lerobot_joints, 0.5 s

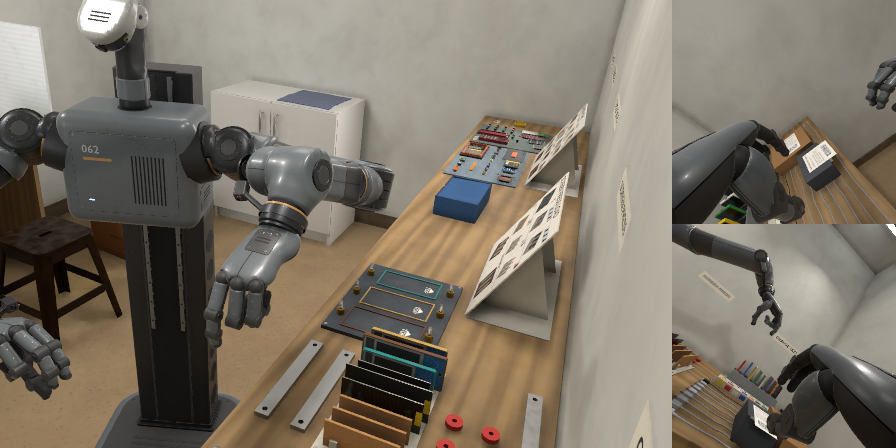R joints 40 41 -43 106 88 -18 -28, 613 66 1009, 33 69 -64, 27 58 77, 40, tips 17 19 123, 26 75 125, 6 75 125, -13 40 67. L joints 35 82 -13 110 82 -65 15, 615 331 1128, 16 -6 -99, -93 34 -17, 37, tips 17 -9 124, 27 -83 125, 6 -44 75, -13 -40 66. Torso joints 631. Base. Camera 1220 455 1574, -90 -1 -43, -5 100 7
{"right_j1.pos": 40.4, "right_j2.pos": 41.4, "right_j3.pos": -42.7, "right_j4.pos": 106.2, "right_j5.pos": 87.5, "right_j6.pos": -17.7, "right_j7.pos": -28.1, "right_grip.pos": 41, "right_thumb_x.pos": 16.9, "right_thumb_y.pos": 18.5, "right_thumb_z.pos": 123.3, "right_index_x.pos": 26.1, "right_index_y.pos": 74.8, "right_index_z.pos": 124.8, "right_middle_x.pos": 5.6, "right_middle_y.pos": 74.9, "right_middle_z.pos": 124.9, "right_ring_x.pos": -13.1, "right_ring_y.pos": 40.1, "right_ring_z.pos": 66.7, "left_j1.pos": 35.4, "left_j2.pos": 82.1, "left_j3.pos": -13.3, "left_j4.pos": 109.8, "left_j5.pos": 82.1, "left_j6.pos": -64.7, "left_j7.pos": 14.5, "left_grip.pos": 39, "left_thumb_x.pos": 16.6, "left_thumb_y.pos": -9.5, "left_thumb_z.pos": 123.5, "left_index_x.pos": 26.9, "left_index_y.pos": -83.1, "left_index_z.pos": 125.0, "left_middle_x.pos": 5.6, "left_middle_y.pos": -43.8, "left_middle_z.pos": 75.3, "left_ring_x.pos": -13.1, "left_ring_y.pos": -40.1, "left_ring_z.pos": 66.4, "t1.pos": 631.0, "forward.pos": 0.0, "left.pos": 0.0, "turn_left.pos": 0.0}

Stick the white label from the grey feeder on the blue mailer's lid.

{"right_j1.pos": 40.3, "right_j2.pos": 41.6, "right_j3.pos": -42.7, "right_j4.pos": 106.5, "right_j5.pos": 87.3, "right_j6.pos": -17.6, "right_j7.pos": -27.8, "right_grip.pos": 42, "right_thumb_x.pos": 17.0, "right_thumb_y.pos": 18.4, "right_thumb_z.pos": 123.2, "right_index_x.pos": 25.9, "right_index_y.pos": 74.6, "right_index_z.pos": 125.1, "right_middle_x.pos": 5.6, "right_middle_y.pos": 74.8, "right_middle_z.pos": 124.9, "right_ring_x.pos": -13.2, "right_ring_y.pos": 40.4, "right_ring_z.pos": 66.4, "left_j1.pos": 35.3, "left_j2.pos": 82.2, "left_j3.pos": -13.2, "left_j4.pos": 110.0, "left_j5.pos": 82.2, "left_j6.pos": -64.7, "left_j7.pos": 14.6, "left_grip.pos": 39, "left_thumb_x.pos": 16.7, "left_thumb_y.pos": -10.1, "left_thumb_z.pos": 123.5, "left_index_x.pos": 27.0, "left_index_y.pos": -83.0, "left_index_z.pos": 125.0, "left_middle_x.pos": 5.6, "left_middle_y.pos": -43.8, "left_middle_z.pos": 75.4, "left_ring_x.pos": -13.1, "left_ring_y.pos": -40.1, "left_ring_z.pos": 66.2, "t1.pos": 630.9, "forward.pos": 80.5, "left.pos": 2.2, "turn_left.pos": 3.3}
